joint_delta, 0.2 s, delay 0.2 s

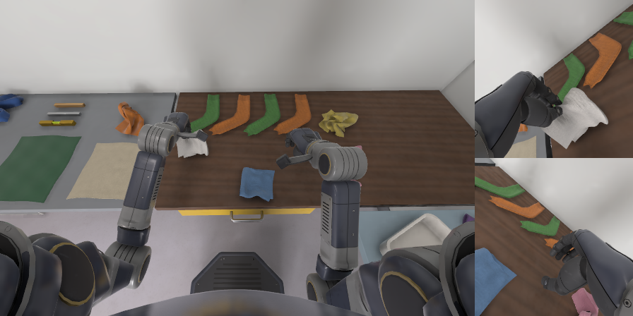R joints -4 2 3 126 4 -80 -4, 448 -172 962, 20 3 -98, 97 10 20, 40, tips 15 19 125, 21 74 125, 4 74 125, -13 75 122, -28 77 109. L joints 33 17 -43 104 0 -66 15, 551 180 929, 25 0 -97, -97 -1 -25, 0, tips 17 -40 124, 22 -53 126, 3 -47 125, -13 -47 121, -28 -49 110. Torso joints 622. Base. Head 0 57. Camera 103 0 1470, 54 0 -84, 0 -100 0

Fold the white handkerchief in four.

R500500500500500500500501t500500500i500500500m500500501r500500500l500499500 L524428497523474549467501t504462478i496525488m502510494r500499500l500500500 B500500500
